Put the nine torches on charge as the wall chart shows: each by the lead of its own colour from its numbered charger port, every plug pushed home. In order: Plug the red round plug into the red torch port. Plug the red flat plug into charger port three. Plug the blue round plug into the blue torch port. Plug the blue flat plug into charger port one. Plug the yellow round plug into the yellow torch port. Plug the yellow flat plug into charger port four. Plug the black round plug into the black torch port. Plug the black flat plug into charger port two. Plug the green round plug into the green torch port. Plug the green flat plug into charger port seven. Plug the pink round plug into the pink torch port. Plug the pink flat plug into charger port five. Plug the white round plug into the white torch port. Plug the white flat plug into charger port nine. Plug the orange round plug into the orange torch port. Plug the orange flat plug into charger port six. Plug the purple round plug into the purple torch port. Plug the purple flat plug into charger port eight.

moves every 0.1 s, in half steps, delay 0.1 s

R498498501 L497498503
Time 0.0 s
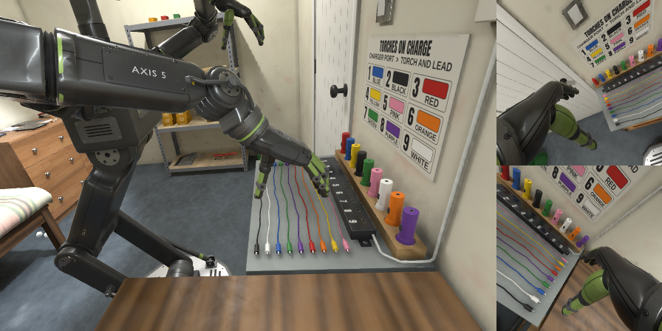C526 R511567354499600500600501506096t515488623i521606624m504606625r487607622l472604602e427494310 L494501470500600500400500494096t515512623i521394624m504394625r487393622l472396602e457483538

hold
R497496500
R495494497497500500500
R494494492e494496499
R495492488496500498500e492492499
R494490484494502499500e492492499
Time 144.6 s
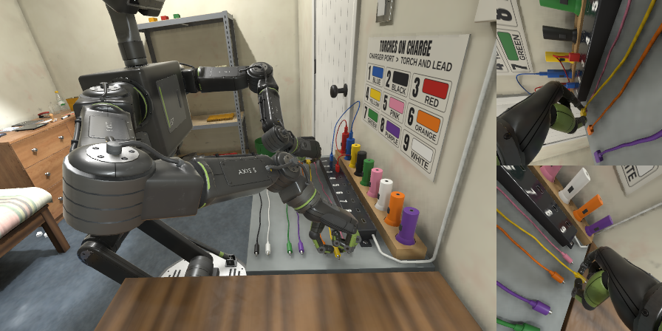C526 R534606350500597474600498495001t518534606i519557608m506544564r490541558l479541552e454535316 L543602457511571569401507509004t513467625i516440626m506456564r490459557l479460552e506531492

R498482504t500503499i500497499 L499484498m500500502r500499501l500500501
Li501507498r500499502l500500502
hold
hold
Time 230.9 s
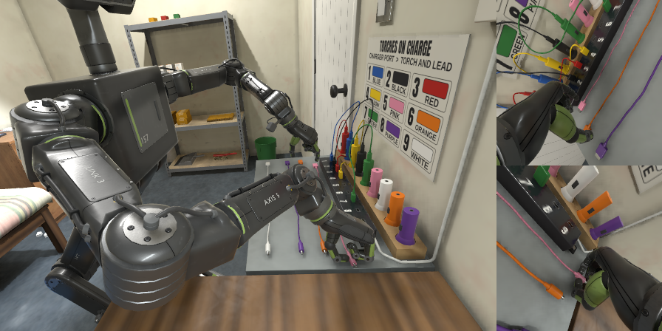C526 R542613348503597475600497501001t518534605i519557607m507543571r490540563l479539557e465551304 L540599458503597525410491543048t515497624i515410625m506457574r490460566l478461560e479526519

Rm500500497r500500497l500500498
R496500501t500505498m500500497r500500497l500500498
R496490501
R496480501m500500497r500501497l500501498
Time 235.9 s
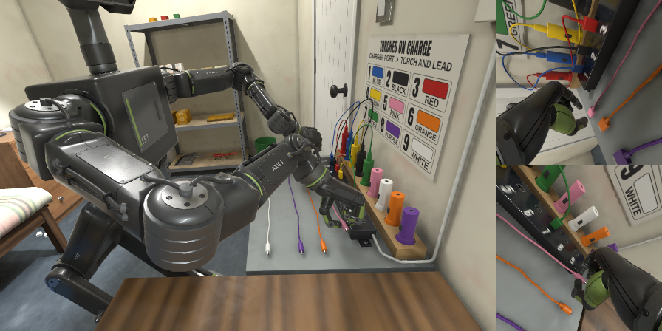C526 R543603364502597474600498501002t518534607i519556608m507544567r490542559l478540554e473549313 L549602473509578562401502512009t515470624i515436625m506457574r490460566l479461560e488530509

L506500495516488492500i500499500
L505500496511492494500
L502498496506496498500
L499498498
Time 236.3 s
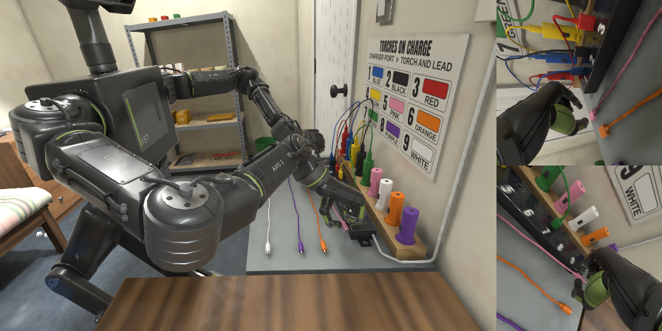C526 R543603364502597474600498501002t518534607i519556608m507544567r490542559l478540554e473549313 L550603472508572569400507504011t515472625i515435625m506457575r490460566l479461560e492532501

hold
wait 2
L496500501
L493502501
L490506500500498497500
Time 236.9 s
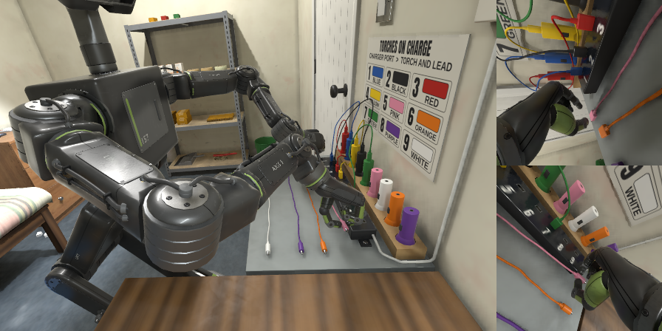C526 R543603364502597474600498501002t518534607i519556608m507544567r490542559l478540554e473549313 L550603472508571570400506504011t515472625i515435625m506457575r490460566l479461560e493533501

L490510500
L493518501
L496524501
L497522500
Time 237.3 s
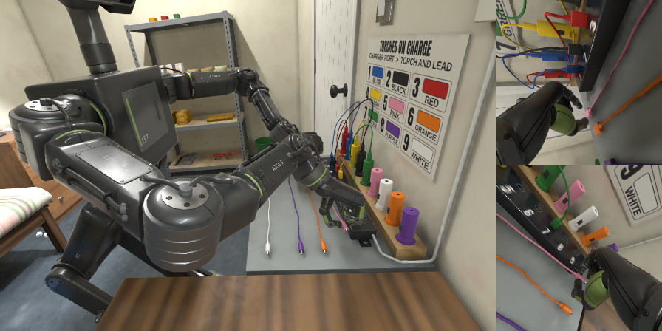C526 R543603364502597474600498501002t518534607i519556608m507544567r490542559l478540554e473549313 L549606472508571570400507503011t515472625i515435625m506457575r490460566l479461560e492535501

L497516500
L497510500
hold
Lt506501500
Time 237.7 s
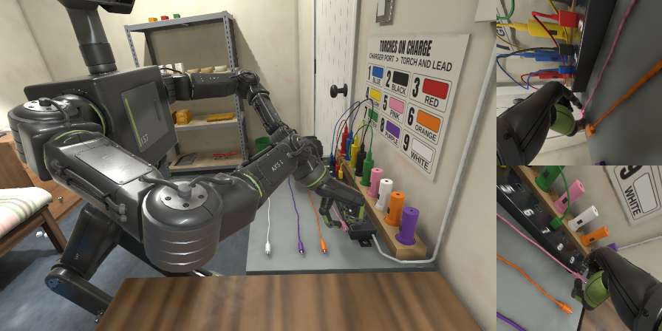C526 R543603364502597475600498501002t518534607i519556608m507544567r490542559l478540554e473549313 L549609472508571570400508503010t511471624i515435625m506457575r490460566l479461560e493537500

hold
Lt507501500i500499500
Lt506496500i501504500
Lt504496500i500504500
hold
Lt504495501i501506500
Li501506500
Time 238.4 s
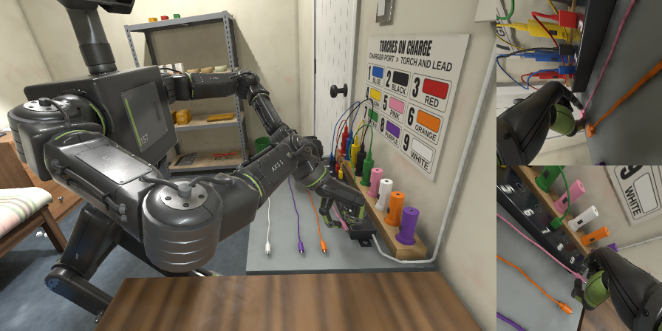C526 R543603364502597475600498501002t518534607i519556608m507544567r490542559l478540554e473549313 L549609472508571570400508503009t511470624i515437626m506457574r490460566l479461560e493537499

Lt504495500i501507499
Lt504492499i501509499
Li501509499
Lt504495499i501507498l500500499
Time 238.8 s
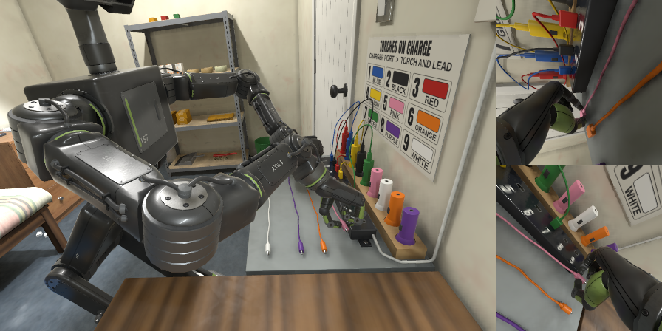C526 R543603364502597475600498501002t518534607i519556608m507544567r490542559l478540554e473549313 L549608472508571570400508503005t512468625i515439627m506457574r490460566l479461560e493537499

Lt504491497i502510496m500500498r500500498l500500498
Lt504487496i503515494m500500497r500500497l501500497
Lt504487496m500500497r500500497
Lm500500497r500500497l501499497
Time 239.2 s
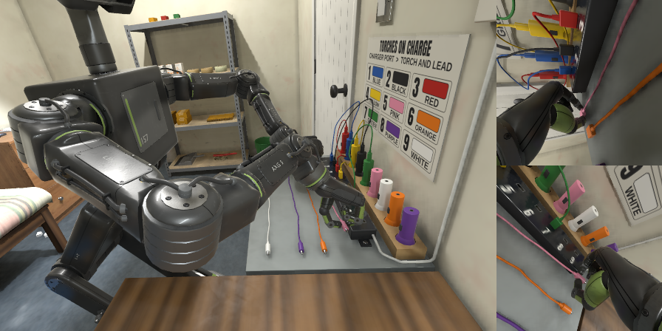C526 R543603364502597475600498501002t518534607i519556608m507544567r490542559l478540554e473549313 L549608472509571570400509503003t512466624i515439626m506457572r490460564l479461558e493537499

Lm500500497r500500497
Lm500500497r500500497l500500498
Lm500500497r500500497l500500498
L494504502
L494496502m500500497r500499497l500499498
